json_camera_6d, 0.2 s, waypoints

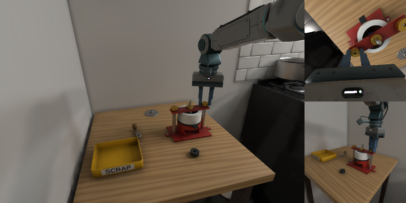R 216 2 647, 4 91 41, -96 -7 26, 25. Camera 407, -4 -91 -41
{"arm": {"position": [0.216, 0.002, 0.647], "rotation": [-0.270, 0.403, -0.874, -0.962, -0.075, 0.263], "gripper": 0.025}}

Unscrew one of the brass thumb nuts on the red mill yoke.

{"arm": {"position": [0.216, 0.002, 0.648], "rotation": [-0.220, 0.406, -0.887, -0.975, -0.054, 0.217], "gripper": 0.040}}
